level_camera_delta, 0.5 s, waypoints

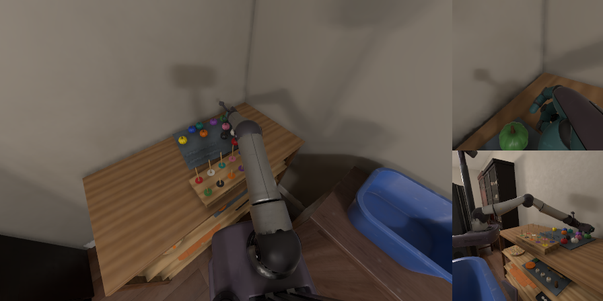R -1 678 897, -47 76 45, 56 -14 82, 40, tips 15 9 115, 15 84 116, 6 44 74, -10 41 66, -21 39 59. Base. Head -8 50. Camera 759, 0 77 64, 100 0 0

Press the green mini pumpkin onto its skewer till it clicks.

R500500500500500500556t499480508i507522508m500561551r500500500l500500499 B500500500
